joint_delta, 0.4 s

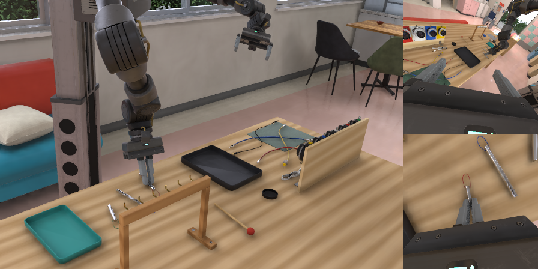R joints 50 60 -124 115 -27 -66 -1, 261 -443 15, 24 -32 -92, -80 -60 0, 8. L joints 64 39 -80 87 -35 36 -122, 539 83 294, -10 -94 -33, -98 4 18, 110. Torso joints 901. Camera 481 -1508 678, -6 90 -42, 99 10 7

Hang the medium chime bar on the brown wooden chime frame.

R522528549552339479610492 L500500500500500501500500
